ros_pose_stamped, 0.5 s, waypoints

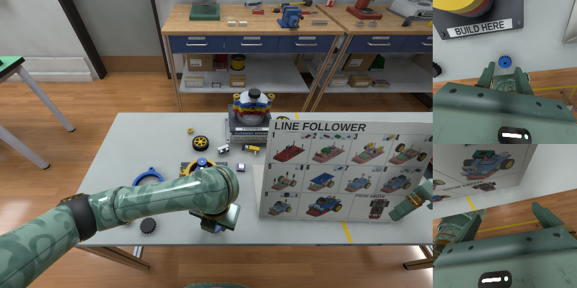R 298 -496 115, -11 0 -99, 1 -100 0, 110. L 299 5 49, 0 0 -100, -35 -94 0, 43. Base. Head 0 50. Camera 144 0 568, 64 0 -77, 0 -100 0
right_pose: {position: {x: 0.2984, y: -0.4960, z: 0.1152}, orientation: {x: 0.998, y: 0.004, z: -0.055, w: 0.001}}
right_gripper: {position: 0.1100}
left_pose: {position: {x: 0.2991, y: 0.0049, z: 0.0492}, orientation: {x: -0.984, y: 0.176, z: -0.001, w: 0.000}}
left_gripper: {position: 0.0425}
base: {forward: 0.0000, left: 0.0000, turn_left: 0.000}
head: {pan: 0.002, tilt: 0.872}

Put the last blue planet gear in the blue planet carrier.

right_pose: {position: {x: 0.2984, y: -0.4959, z: 0.1151}, orientation: {x: 0.998, y: 0.004, z: -0.055, w: 0.001}}
left_pose: {position: {x: 0.2996, y: 0.0054, z: 0.0154}, orientation: {x: -0.985, y: 0.174, z: -0.002, w: 0.000}}
base: {forward: -0.0001, left: -0.0001, turn_left: 0.001}
head: {pan: -0.001, tilt: 0.875}
